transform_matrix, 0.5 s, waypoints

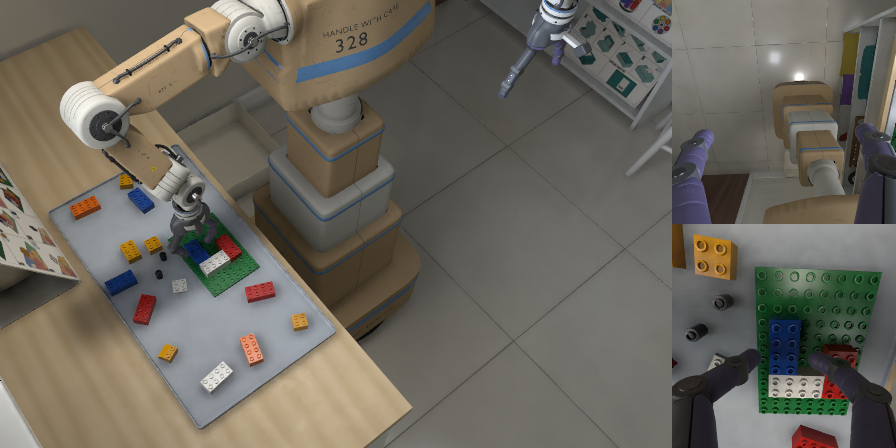R 76 -462 55, 0 1 -100, -3 100 1, 43, tips 0 -29 146, 0 31 147. L 383 143 497, 0 0 -100, 0 -100 0, 126, tips 0 75 146, 0 -74 147. Base. Camera 878 -799 1458, -39 38 -84, 62 78 6
right matrix: -1.000 -0.025 -0.003 0.076 -0.025 1.000 0.006 -0.462 0.002 0.006 -1.000 0.055; gripper: 0.043; thumb: 0.000 -0.029 0.146; index: 0.000 0.031 0.147
left matrix: 1.000 0.000 -0.002 0.383 0.000 -1.000 0.001 0.143 -0.002 -0.001 -1.000 0.497; gripper: 0.126; thumb: 0.000 0.075 0.146; index: 0.000 -0.074 0.147
base: 0.000 0.000 0.000

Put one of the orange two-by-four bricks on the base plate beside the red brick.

right matrix: -0.995 0.095 0.002 0.047 0.095 0.995 0.003 -0.479 -0.002 0.003 -1.000 0.066; gripper: 0.041; index: 0.000 0.028 0.147
left matrix: 1.000 0.000 -0.002 0.383 0.000 -1.000 0.000 0.142 -0.002 0.000 -1.000 0.497
